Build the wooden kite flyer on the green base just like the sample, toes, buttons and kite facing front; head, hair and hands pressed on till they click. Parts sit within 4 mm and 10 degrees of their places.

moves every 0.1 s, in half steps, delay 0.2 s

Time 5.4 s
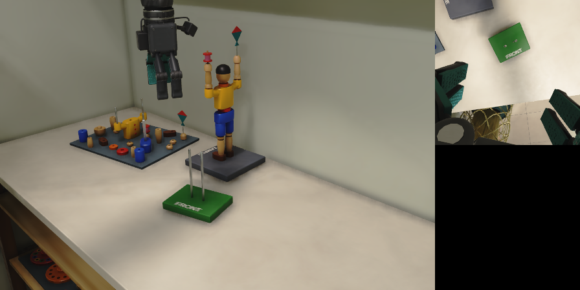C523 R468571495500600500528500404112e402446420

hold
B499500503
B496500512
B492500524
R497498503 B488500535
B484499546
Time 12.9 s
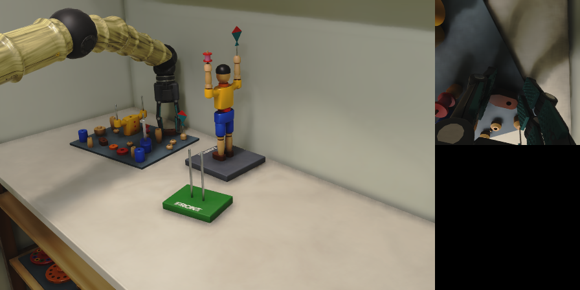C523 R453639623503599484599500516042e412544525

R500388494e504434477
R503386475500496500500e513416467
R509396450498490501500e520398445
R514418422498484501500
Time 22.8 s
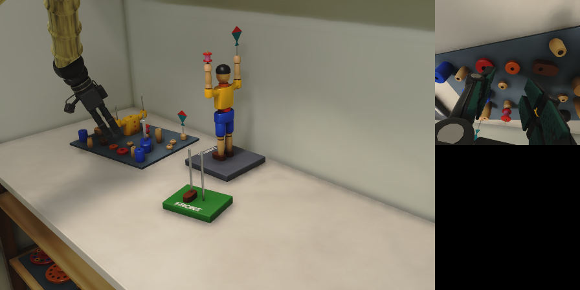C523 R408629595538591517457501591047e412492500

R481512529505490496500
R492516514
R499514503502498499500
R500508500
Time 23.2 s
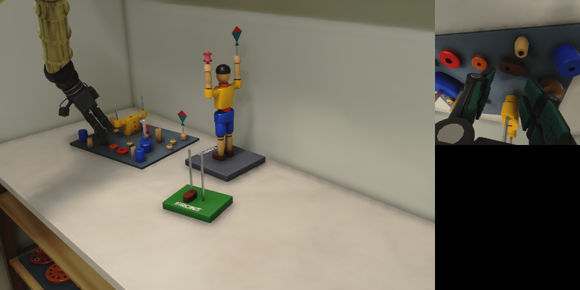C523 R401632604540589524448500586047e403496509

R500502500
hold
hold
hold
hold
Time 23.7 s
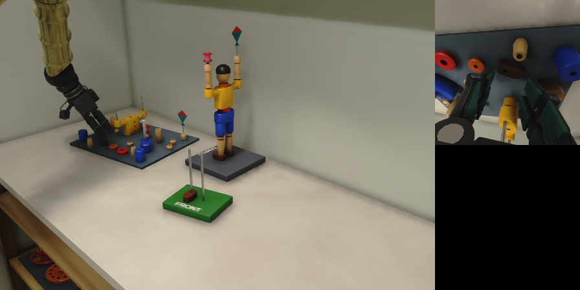C523 R401634605540588525448500585047e403497511

R499500498
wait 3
R502516499
R503532501e503522514
R501528502e504520511
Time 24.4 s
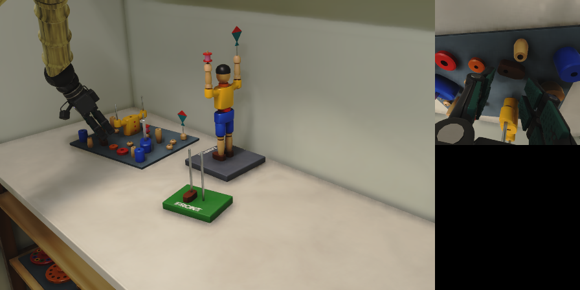C523 R401634604540588525448500585047e403497510

R500512500
R499502498
hold
hold
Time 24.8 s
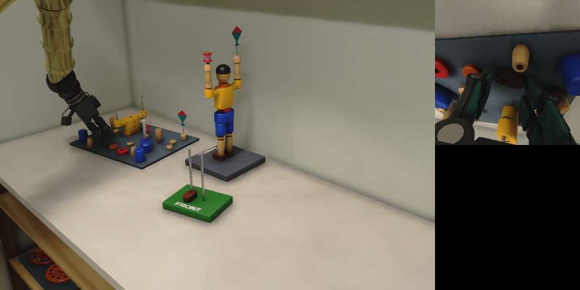C523 R402640605540588525448500585047e403500513

hold
hold
R499500498500500500486
R500500500
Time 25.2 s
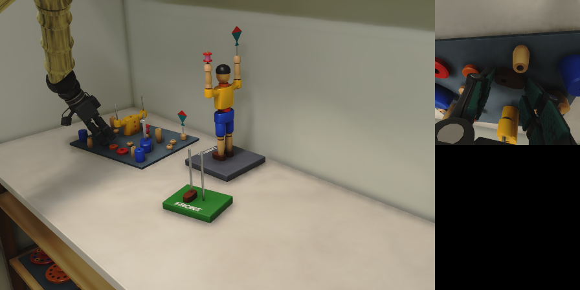C523 R402639604540588525448500585047e403500513

hold
hold
R499492498
R500478500
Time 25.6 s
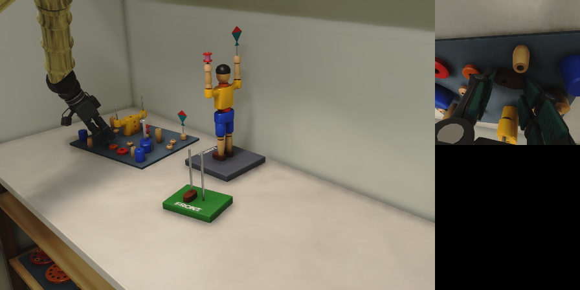C523 R402640604540588525448500585042e403500513

R503472497498504501500
R507478489497512503500
R516486479498524507500
R526486467495538510500e528498479
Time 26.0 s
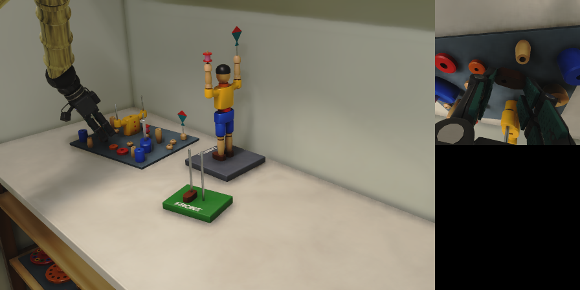C523 R402635604540589523450500587042e403498511

R534482455494550513500e541502472
R540480448496558517500
R544480445496562518500
R543480443498564518500
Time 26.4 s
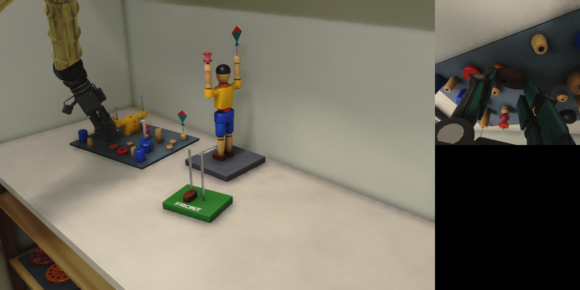C523 R408632595537593509479499598042e409497506

R543480443500564517500e550494451
R543478443502566516500e552494446
R545478444504566516500
R545478444505564513500
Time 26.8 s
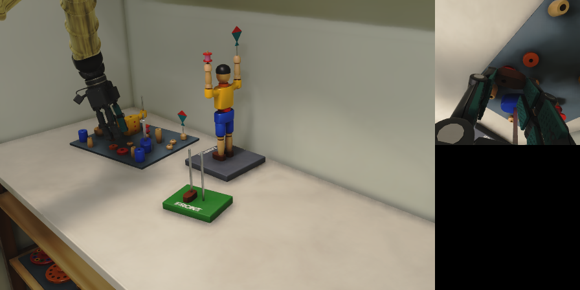C523 R418627583524597494528499596042e419495497

R545478444506566511500
R544476445507566508500
R543478443507564506500e527478436
R543478443506564504500
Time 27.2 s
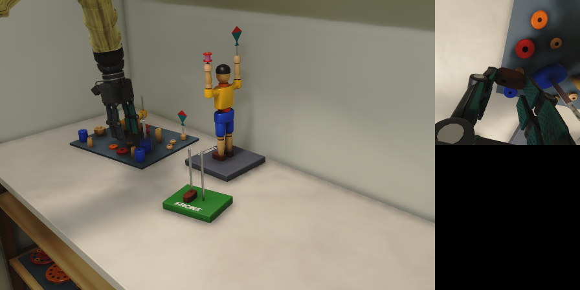C523 R428623570510599490571499570042e427491484

R545478443504566505500
R545478444503566503500
R545478444502566499500
R545478444499566498500e498472456
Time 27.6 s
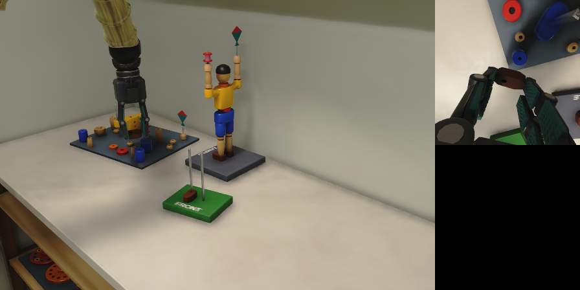C523 R438618558502600492596500527042e432486470

R544478445498564501500e499476458
R545478443496564501500e495474463
R545478443494566500500e494476468
R544478445493566503500e493480471
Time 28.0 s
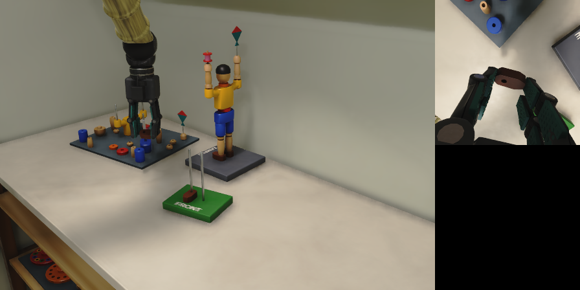C523 R448613545498600493597500477042e432479460

R544478445491564505500e496484472
R544478445489564506500e501488470
R544478445490564508500
R544478445491564510500
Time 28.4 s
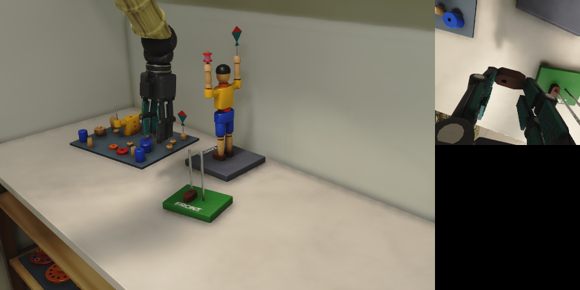C523 R458608532490599491573501432042e431475452

R544478445492562512500
R542478446494562513500
R542478446495564515500e518504446
R542478446496564517500
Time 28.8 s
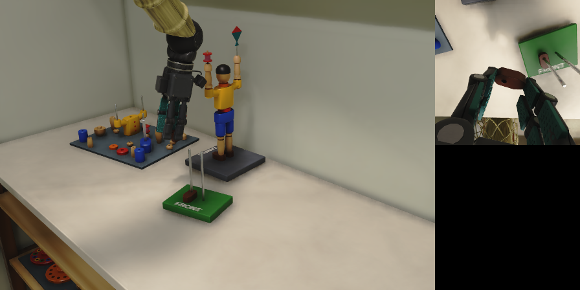C523 R467603520478597493532500405042e432473444

R542480448498562518500
R543478450503562518500
R537480452504558518500
R533482458504550516500
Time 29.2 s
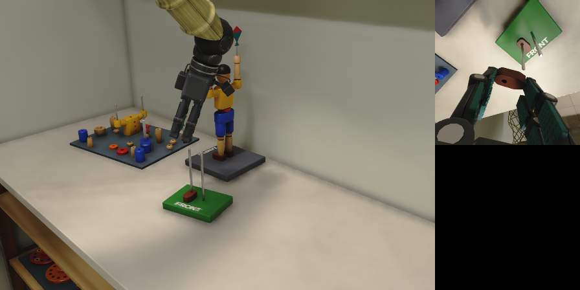C523 R477599508464593506483500401042e436474431

R525488469504536509500
R515498484502522506500
R507508491501512504500e508510482
R501516497e510512492
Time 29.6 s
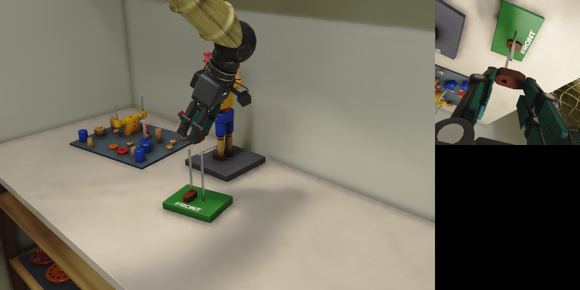C523 R484596500460589522451500413042e438475418

R500516500e508508499
R498510501
hold
hold
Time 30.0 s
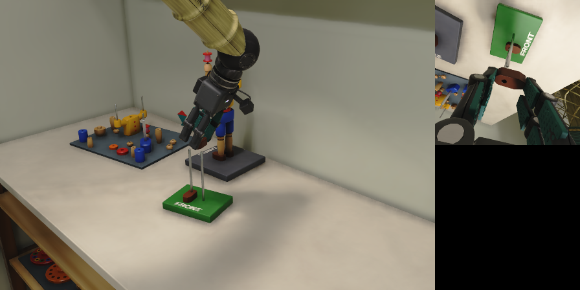C523 R484599499459588524448500414042e439477416

hold
R498500501
hold
hold
hold
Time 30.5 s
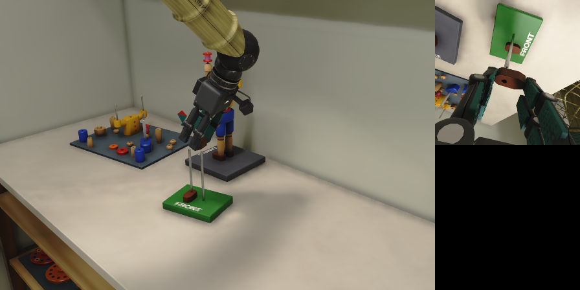C523 R484599499459588524449500414042e440477416

R498498501
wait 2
R498508501500502500500
R498516501
R498514501
hold
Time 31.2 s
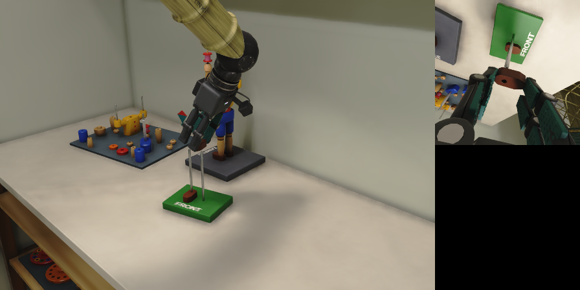C523 R484600499460588524448500415042e440477416

hold
hold
R498504501
R497508499
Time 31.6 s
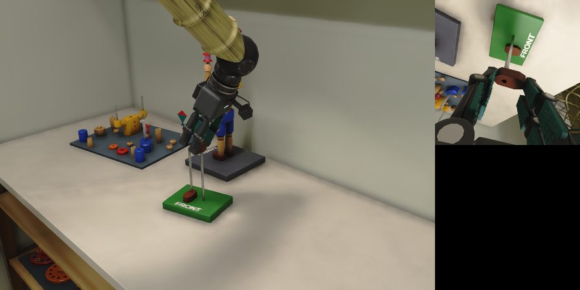C523 R484602499460588525448500415042e440478417

R497510499
R500510500
R498512501
R498514501
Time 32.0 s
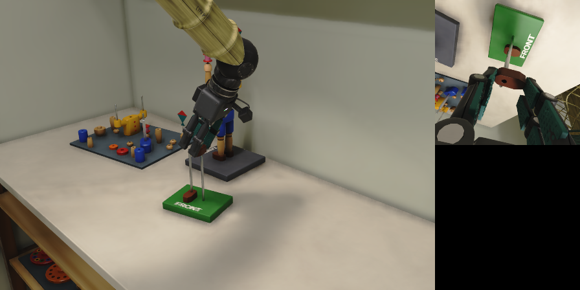C523 R484603499460588525448500415042e441478417

R498508501
hold
hold
R498520501
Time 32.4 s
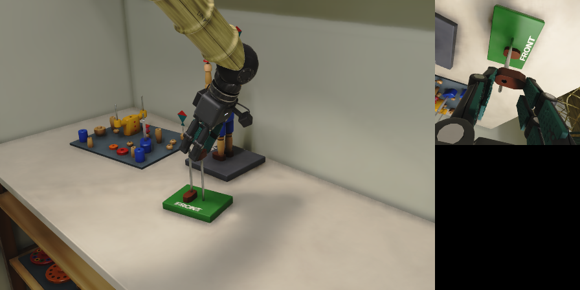C523 R484606499460588524448500415042e442480418

R497544499
R497562499
R497570499e528538507
R497570499e529542508
